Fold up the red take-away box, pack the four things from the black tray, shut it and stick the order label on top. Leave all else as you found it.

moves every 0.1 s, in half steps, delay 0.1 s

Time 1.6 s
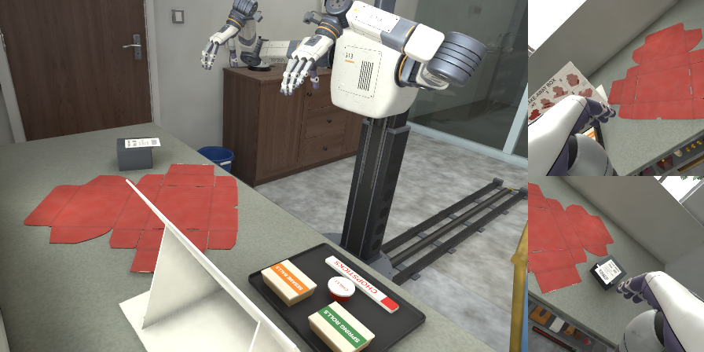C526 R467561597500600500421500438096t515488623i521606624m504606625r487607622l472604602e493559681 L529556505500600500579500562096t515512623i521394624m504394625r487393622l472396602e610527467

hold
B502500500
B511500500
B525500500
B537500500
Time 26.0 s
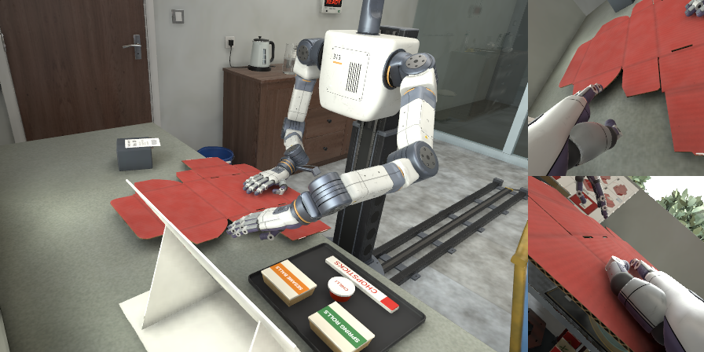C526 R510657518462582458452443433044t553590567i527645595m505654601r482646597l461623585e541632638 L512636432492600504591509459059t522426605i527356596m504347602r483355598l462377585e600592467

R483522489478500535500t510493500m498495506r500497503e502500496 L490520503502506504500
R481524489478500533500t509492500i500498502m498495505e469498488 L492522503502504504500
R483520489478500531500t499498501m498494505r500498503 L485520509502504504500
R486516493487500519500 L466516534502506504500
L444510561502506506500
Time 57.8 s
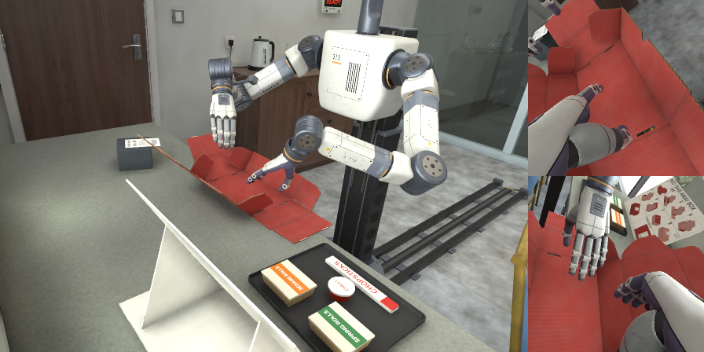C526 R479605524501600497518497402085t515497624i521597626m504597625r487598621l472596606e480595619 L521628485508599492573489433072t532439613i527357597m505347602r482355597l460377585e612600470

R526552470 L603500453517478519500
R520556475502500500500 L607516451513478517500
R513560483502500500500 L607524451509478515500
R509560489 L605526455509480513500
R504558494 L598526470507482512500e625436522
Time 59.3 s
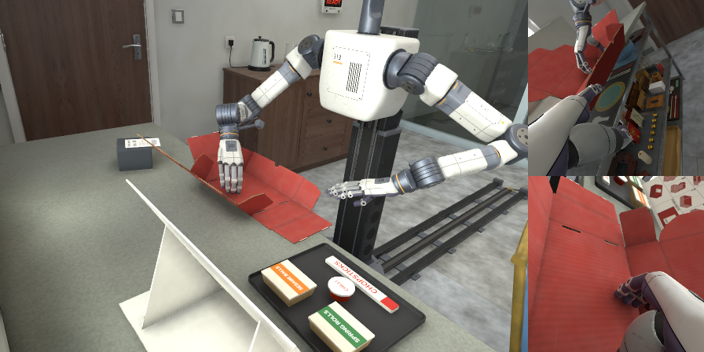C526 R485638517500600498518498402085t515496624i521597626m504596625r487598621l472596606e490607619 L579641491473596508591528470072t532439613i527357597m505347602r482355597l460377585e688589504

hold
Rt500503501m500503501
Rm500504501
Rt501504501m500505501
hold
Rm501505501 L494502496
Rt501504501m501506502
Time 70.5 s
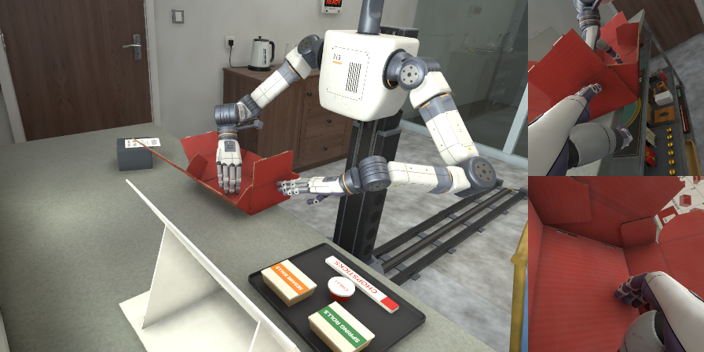C526 R484638515499600499517499402083t515498624i521596625m504596625r487598621l472596606e490607618 L542637482475596513586528457075t532438613i526357597m502340593r482355597l460377585e651607484

L509486493498500496500t497525510i496533524m502558533r504548524l507520518
Rt500499500i500501500m500502500r500501500l500502499 L530454474495498490500t488557513i495541528m500573531r505539523l512523520
Rt500497500i500502500m500503500r500502500l500503499 L543426461493496484500t486565509i496530521m499571529r504532516l510515513
Ri500503500 L536422466492496475500t489547502i498512507m501550512r502508503
R500502498 L506396476491494479500t492525497i499506503m500501501l502500500
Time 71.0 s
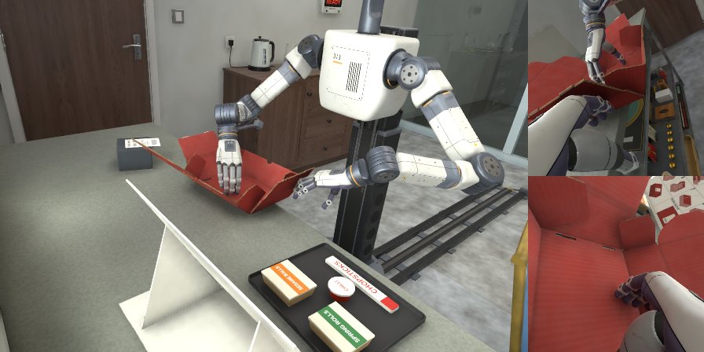C526 R484638515499600499517499402086t515497624i521597625m504598625r487599622l473597606e490607618 L547629478478597510587524458073t523485627i522391622m504402625r487393620l470397603e655602480

Rt500499500 L478390495493494484500t495510498i499505502m500488500l501501501
Rm500501500l500501500 L459392507495492486500t497504498m500486499
L451394513495492488500t499502499m500491499
L452416529495490492500
L458458559498488498500
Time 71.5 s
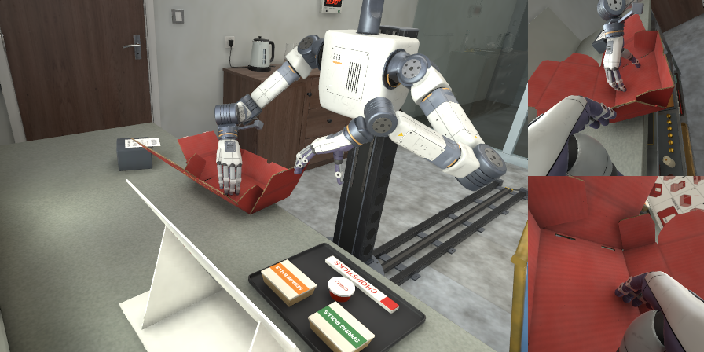C526 R484638515499600499517499402090t515494624i521599625m504599625r487600622l472599605e490607618 L543604476492600504592509462096t515510623i521397625m504398625r488396622l472397603e642592467

L465504584502486504500
L472534596503484508500e478550529
Rm501501500 L476546599503484510500
L477550601503484512500
L478548599503484512500
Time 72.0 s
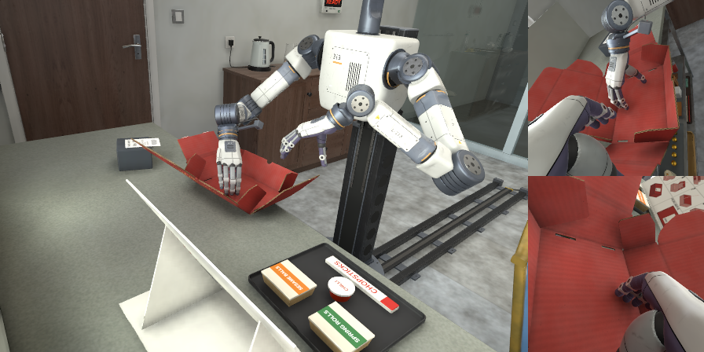C526 R484638515499600499517499402090t515495624i521599625m504599625r487600622l473598606e490607618 L534603494489599503596511473096t515510623i521397625m504397625r488396622l472397603e631599469

L478550599503484510500
L478556591503484512500
L479568575501482516500
Rm499500500 L482584555503482520500
L484598531502480524500
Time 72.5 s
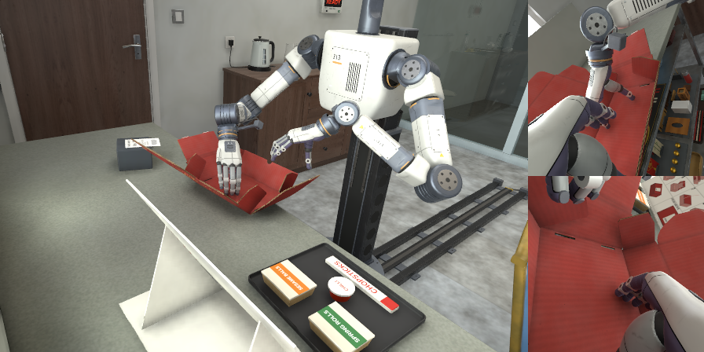C526 R484638515499600499517499402090t515494624i521599625m505600625r487600622l473598606e490607618 L528616517478598503597522487096t515510623i521397625m504397625r488396622l472397603e629614483

L482584505501478520500
L467546476499474512500
L453504453500470506500
L448484442500466502500
L453484445500466496500
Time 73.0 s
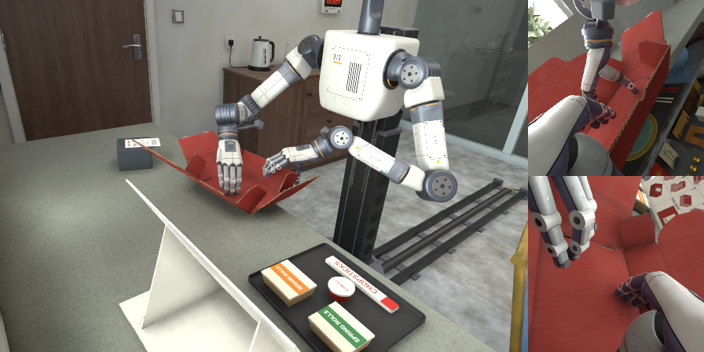C526 R484638515499600499517499402090t515494624i521599625m504600625r487600622l473598606e490607618 L521631517466594498594534506096t515510623i521397625m504397625r488396622l472397603e636623500

Rm500499500 L463494454501470490500
L476510466503476482500
L493524484506484472500
L508534497510488467500t500499500
L514536501510490465500
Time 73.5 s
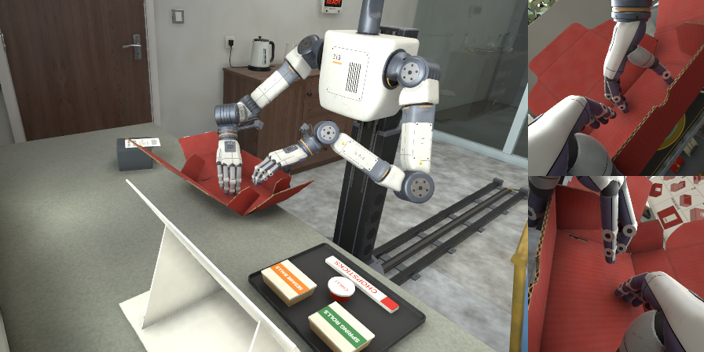C526 R484638515499600499517499402090t515494624i521599625m504599625r487600622l473598606e490607618 L514631507477597493593524528096t515510623i521397625m504397625r488396622l472397603e621627504

L516538501510492469500
Rm501500500 L512538497507494478500
R500490504500500498500 L508534497505498486500
R501466508 Lt500500501
R497436514500498498500 L502520496500500494500m499501502
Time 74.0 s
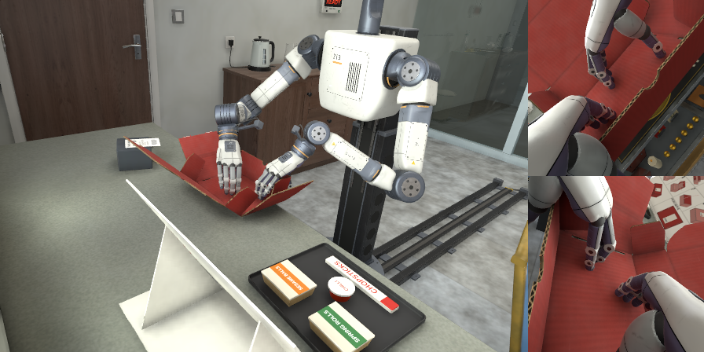C526 R485637516500600499517499402090t515494624i521599625m504599625r487600622l473598606e490607618 L518638507497600500594503535096t515510623i521397625m505396624r488396622l472397603e616627505

R495414518502494498500
R490402525502490498500 Lm499502503
R490396529502490500500
R490396529502490500500
R490396529502490500500 Lm498502502
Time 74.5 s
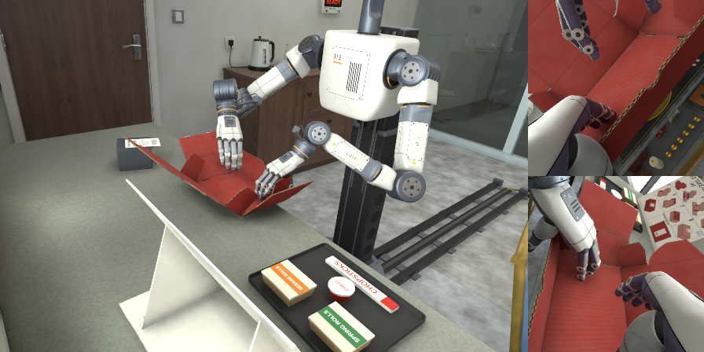C526 R484617521500600499522499403090t515494624i521599625m504599625r487600622l473598606e484600619 L518638507496600498594504534096t515509624i521396625m505396625r488396622l472397603e616627505

R490414523502490498500 L502520496m498502502
R495452514
hold
R498502498500500500500
hold
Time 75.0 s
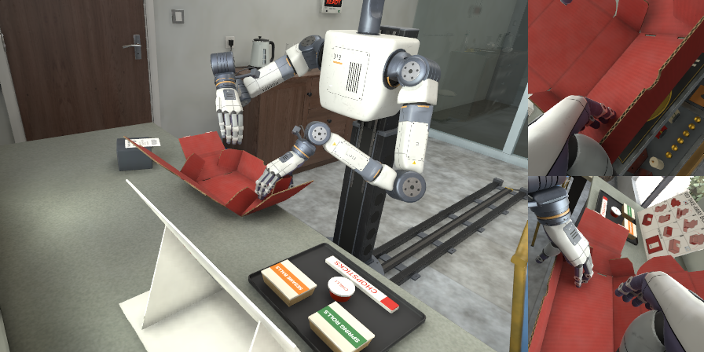C526 R483600527500600500528500404090t515494624i521599625m504599625r487600621l473598606e478592619 L518638507496600498594504534096t515509624i521396625m505396625r488396622l472397603e616627505

hold
Lm497502502
hold
Lm497503503
R498504494
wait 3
R487534479500506500500t500501500i500499500m500499500r500498500l499500500 Lm498502501
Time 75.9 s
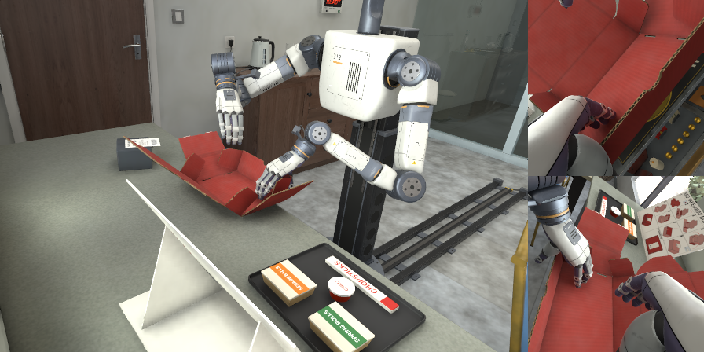C526 R483600526500600500528500404090t515494624i521599625m504599625r487600621l473598606e479593619 L518638507496600498594505534096t515509624i521396625m504397626r488396622l472397603e616627505

R479568461500514498500t500507501i500496501m500498500
R475594450500518498500t500502500i500499500m500499500
R477594454498516500500t500508502i500496501m500497501l500501500 Lm498503501
R486600471500510502500t500498500i501500500m500499501
R491602483500506500500
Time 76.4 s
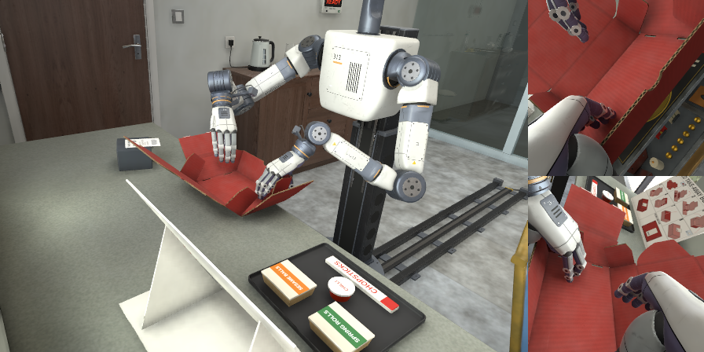C526 R479615519501600499519499402084t515499625i521597626m504598625r487598621l472597606e482598616 L518638507496600498594505534096t515509624i521396625m504397625r488396622l472397603e616627505

R496600494
R496596498
R498580498i499500500
R498562498 L502518496
R498536498 L502504496
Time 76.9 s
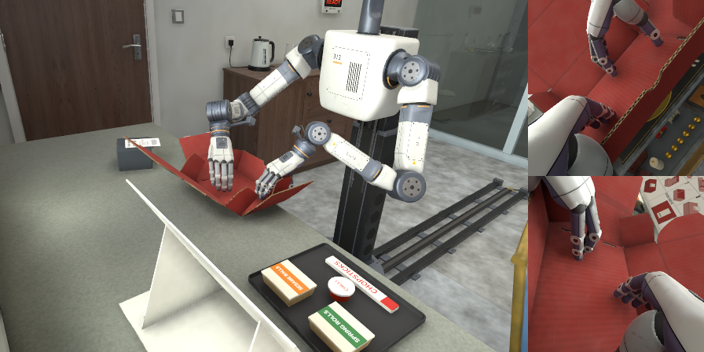C526 R478637517501600499516499401085t515497625i521597626m505597626r487598621l472598606e488605618 L518638507496600498594504534096t515509624i521396625m504396625r488396622l472397603e616627504

R498536502502500500500t500504501i500499500m499501500 L500492494
Rt500510501i500496500m499500500 L488490493m498506501
Rt500514502i500495501m499500501 L478494497
R498534506t500512501i500497500m499501501 L472500498m501499499
Rt500510501i500498500m499501501 L472504498502502498500m502497499
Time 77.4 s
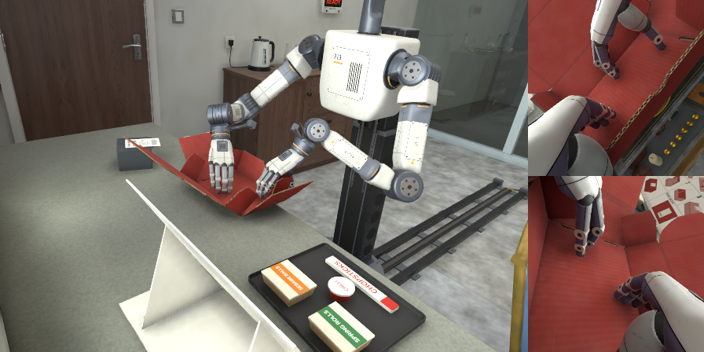C526 R478638516500600498516498401086t515493624i521596626m505594624r487598621l472598606e489606618 L517637507499600499594501535096t515510624i521396625m502400626r488396622l472397603e613626504

Rt500508501i500499500m499501501 L470504496
Rt500507501m499502501 L472506496500502500500
Rt500506501 L480512497
Ri500501500 L490518495
Rt500505501 L496524494
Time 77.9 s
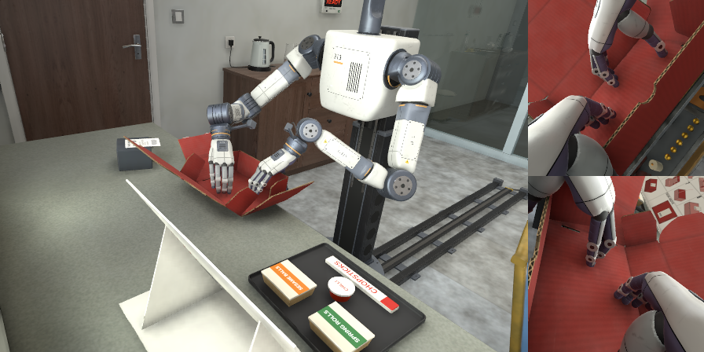C526 R478638516500600498516498401086t515494624i521595626m505594624r487598621l472598606e489606618 L512637507499600499594501533096t515510624i521396625m504397625r488396622l472397603e608626504

L497524492
L497524492
hold
Rt501504501 L498522494502500494500
L498520494m499498501
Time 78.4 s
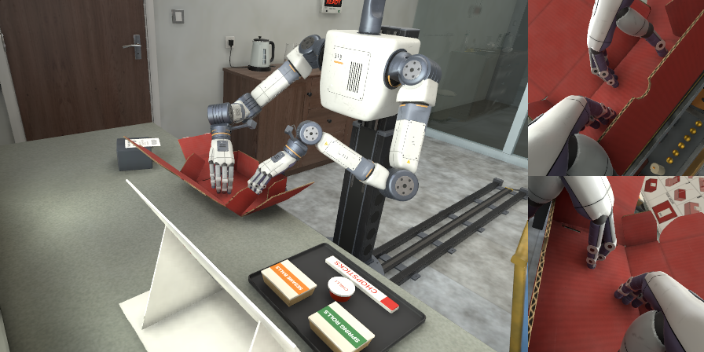C526 R478638516499600498516498401086t514494624i520596626m504594624r487598621l472598606e489606618 L512638506497600499594504533096t515510624i521396625m505398625r488396622l472397603e610626504

hold
R496510504t501503501i501501500m500503501l500501500 Lt500499500
R496468504t501499501i501505500m500507501r500504500l500503498
R496422502t501494500i500508499m500508501r500507500l500506497 Lm499497502
R494384496498502500500t500492498i500508498m500509500l500506496 L500520494
R490388495498510500500i500505499m500506500r500506500 Lm498494502
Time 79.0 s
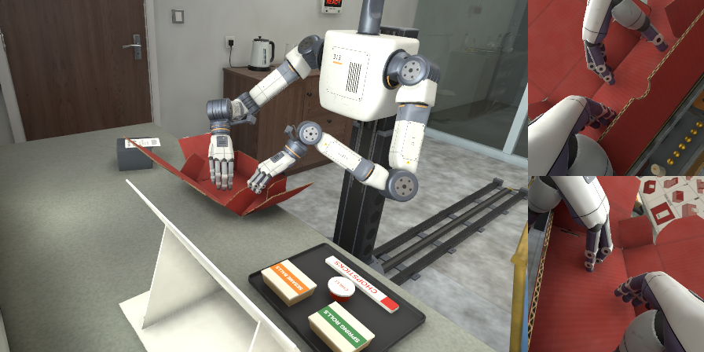C526 R478632517500600499516499401093t515493624i521601625m504601625r487601622l472599605e487604618 L511638506496600498594504533096t515509624i521396625m505400625r488396622l472397603e610626504

R477404490494522500500t500497499 Lm498494501
R467426486492532499500
R461442483490538501500 Lt500499499m498493500
R461454479490538501500 Lt500498500
R461458477490540501500 Lt501497500m498492500
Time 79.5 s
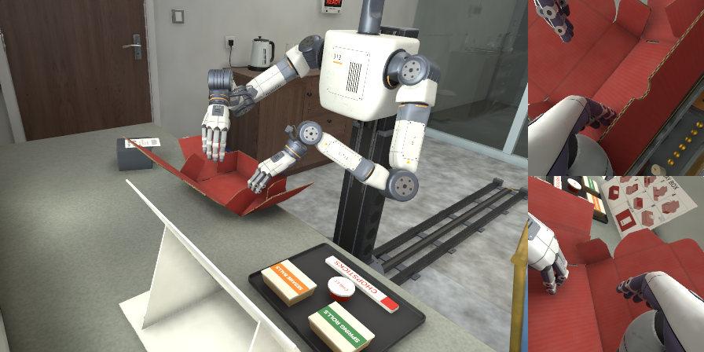C526 R473609515499600494497494400096t515488623i521606624m504606625r487607622l473601604e482597615 L511638506496600498594504533096t515509624i521396625m504399626r488396622l472397603e610626504

R461458477490540501500
R461460477490538503500
R462460475490538503500 Lt500499500
R462458473490538503500
R469468478492532501500 Lm500503501
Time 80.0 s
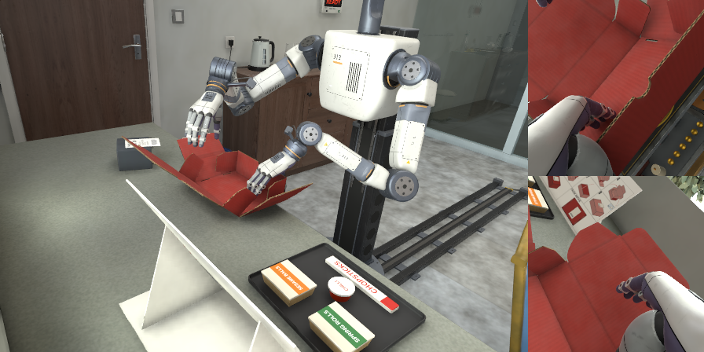C526 R464598510494599486465484408096t515488623i521606624m504606625r487607622l473601604e482595610 L511639506496600498594504533096t516506624i521396625m503390625r488396622l472397603e610626504

R481484487 Lt499500500m500504501
R492498493498506500500 Lm500506501
Lm500507502
Lm500508502
Lm501509502
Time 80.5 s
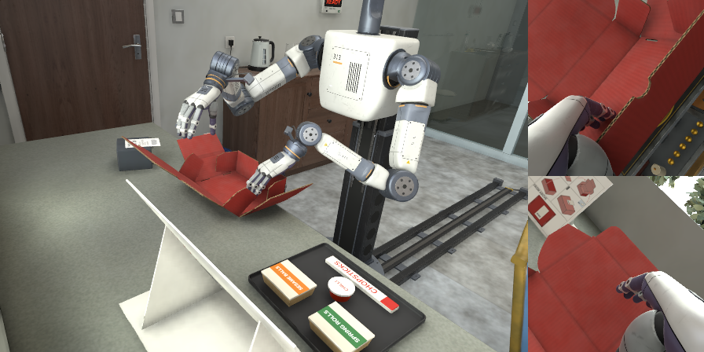C526 R460594507491598483452480414096t515488623i521606624m504606625r487607622l473601604e482594606 L511639506496600498594504533096t515506624i521397625m503390624r488396622l472397603e610626504

Li501501500m501510502
R498504500 Lm501512503
Lm501513503
Lm501514503
Lm501514503
Li499500500m501515502
Lm500516502
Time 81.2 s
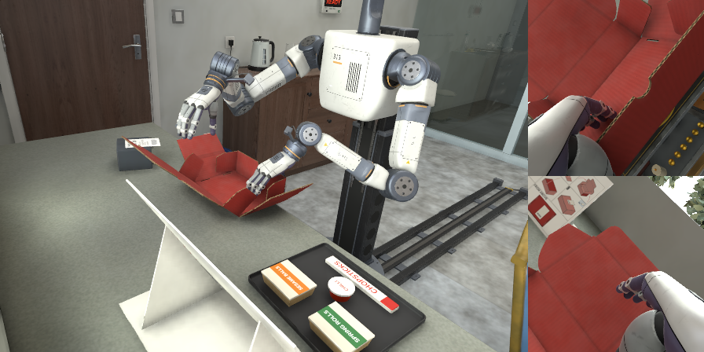C526 R460594507491598483452480414096t515488623i521606624m504606625r487607622l473601604e482594607 L511638505496600498594504533096t515506624i522397625m504392625r488396622l472397603e610626504

Lm500517502
Lm500518502
hold
Lm501516502
R498500496
R479484479496506502500 Lm501514502
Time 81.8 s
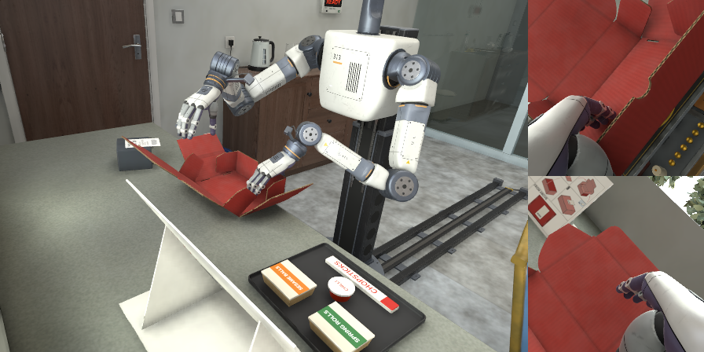C526 R460594507491598483452480414096t515488623i521606624m504606625r487607622l473602604e482594607 L511638505496600498594505533093t515506624i521397625m504398625r488396622l472397603e610626504

R453460453492512505500 Lm500513502
R436444434489516509500 Lm500512503
R431440427487518509500
R429446427487518509500
R425454427487518509500 Lt501499500m501510502
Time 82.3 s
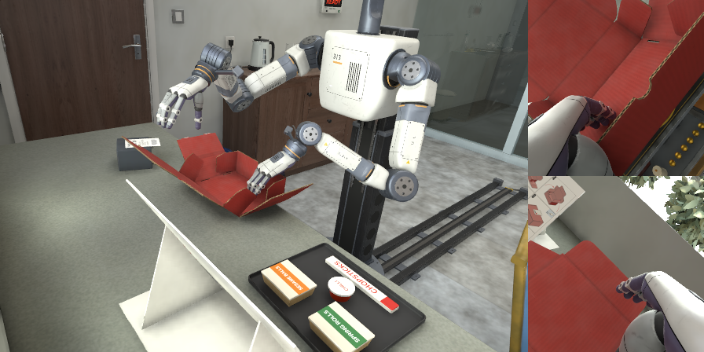C526 R448583494484596477445472422096t515488623i521606624m504606625r487607622l473602604e481587596 L511638505496600498594505533092t515505624i521397625m504399626r488396622l472397603e610626504

R419482425491512507500 Lm501509502
R415516424
R418552433498502502500
R428574443 Lm500508501
R452598465
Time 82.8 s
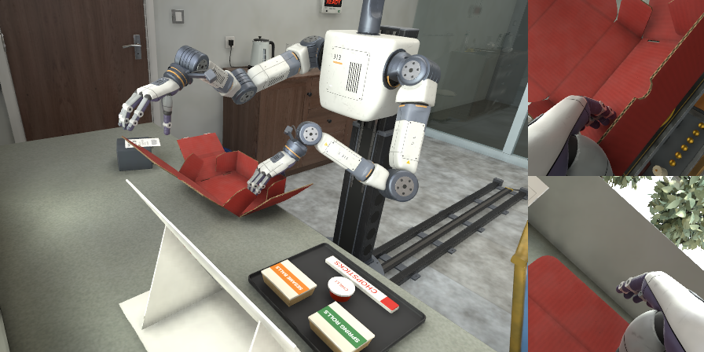C526 R429584477479594474441466427096t515488623i521606624m504606625r487607622l473602603e484575581 L511638505496600498594505533091t516505624i521397625m504399626r488396622l472397603e610626504

R479610485 Lm500507501
R513566511500502500500 Lt499500500
R540496531 Lm500506501
R557448546502500498500e481532553 Lm500505502
R565442554i500494502e479524553
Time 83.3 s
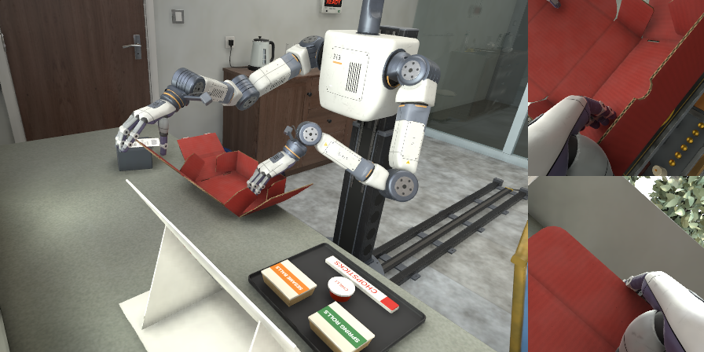C526 R430594478479594473440465428096t515488623i521611622m504606625r487607622l473602603e486580580 L511638505496600498594505533092t516505624i521397625m504399625r488396622l472397603e610626504

R569444555i500493503 Lm500505502
R569448555i500492503 Lm500505502
R570454557
R574462559i501493503 Lm500504502
R578468561i501494502
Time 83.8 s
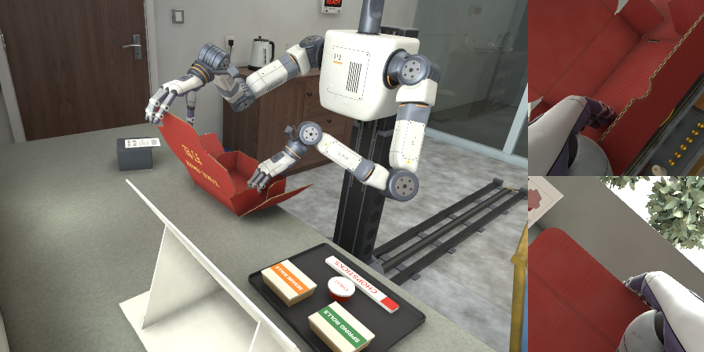C526 R446580491479594473440466428096t515488623i521607624m504606625r487607622l472603603e483585591 L511638505496600498594505533092t515505624i521397625m504398625r488396622l472397603e610626504

R578474563
R580480563 Lm500504502
R580488565i500501500
R582494565i500503499 Lm500503501
R580498563i500504499e500514526
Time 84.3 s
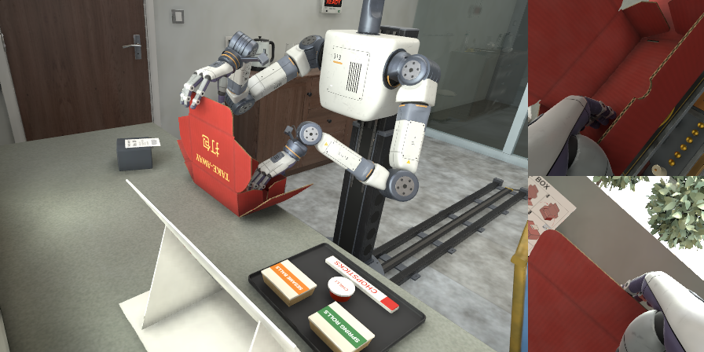C526 R466574507479594473440466428096t515488623i521601626m504606625r487607622l472603603e482591599 L511638505496600498594505533092t515505624i521397625m504398626r488396622l472397603e610626504

R557498546i500503499
Ri500503499 Lm501502502
R487504489
R458506467i500502499 Lt501500500
R441508454
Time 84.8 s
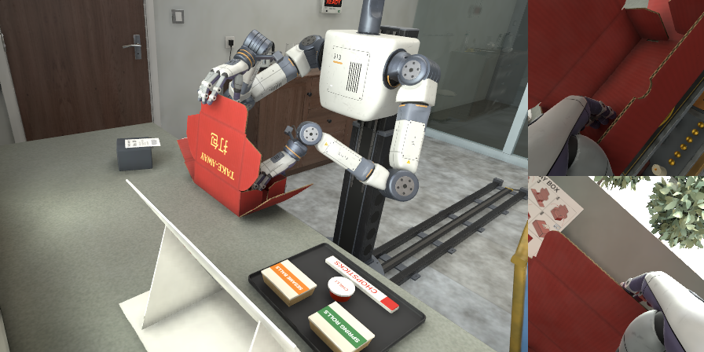C526 R474573513479594474440467427096t515488623i521605624m504606625r487607622l472603603e482593602 L511638505496600498594504533092t515505624i521397625m504397625r488396622l472397603e610626504

R437510452
R437510450
R437512450 Lm500501501
R439516452i500504498
R439518452i500505498 Lt499500500
